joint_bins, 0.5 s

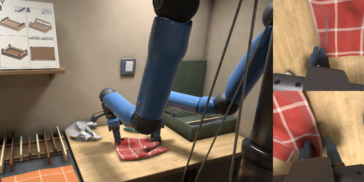R joints -27 15 75 1 -90 -53, 475 -15 17, -1 1 -100, 98 -19 -2, 33. L joints 2 9 85 14 -95 -115, 495 181 39, 0 -24 -97, -91 40 -10, 2. Torso joints 755. Base. Camera -424 577 549, 85 -45 -26, -45 -89 5

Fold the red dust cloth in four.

131 123 132 128 129 125 66 128 128 128 128 128 128 14 128 128 128 128
